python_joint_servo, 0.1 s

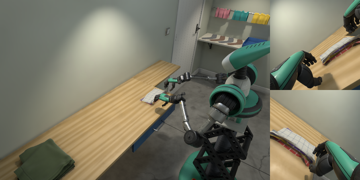R joints 41 39 -49 107 16 -65 54, 565 -118 932, 24 9 -97, 97 2 24, 36, tips 15 21 124, 21 72 125, 4 73 125, -12 73 121, -28 75 109. L joints 20 37 -40 122 -7 -63 54, 513 116 938, 44 -3 -90, -89 5 -44, 52, tips 15 -13 124, 21 -80 126, 4 -81 125, -13 -81 121, -28 -83 109. Torso joints 306. Base. Camera -80 1282 1924, 49 -67 -56, -80 -60 1
right.servo_j([0.714, 0.672, -0.858, 1.872, 0.284, -1.138, 0.951])
right.gripper.move(0.036)
right.move_thumb(0.015, 0.021, 0.124)
right.move_index(0.021, 0.072, 0.125)
right.move_middle(0.004, 0.073, 0.125)
right.move_ring(-0.012, 0.073, 0.121)
right.move_little(-0.028, 0.075, 0.109)
left.servo_j([0.351, 0.651, -0.696, 2.130, -0.129, -1.096, 0.935])
left.gripper.move(0.052)
left.move_thumb(0.015, -0.013, 0.124)
left.move_index(0.021, -0.080, 0.126)
left.move_middle(0.004, -0.081, 0.125)
left.move_ring(-0.013, -0.081, 0.121)
left.move_little(-0.028, -0.083, 0.109)
torso.move(0.306)
base.move(0.000, 0.000, 0.000)

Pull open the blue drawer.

right.servo_j([0.773, 0.669, -0.865, 1.850, 0.373, -1.176, 0.914])
right.gripper.move(0.037)
right.move_thumb(0.015, 0.022, 0.124)
right.move_index(0.022, 0.072, 0.125)
right.move_middle(0.004, 0.072, 0.125)
right.move_little(-0.028, 0.074, 0.109)
left.servo_j([0.209, 0.737, -0.664, 2.238, -0.256, -1.060, 1.022])
left.move_little(-0.027, -0.082, 0.109)
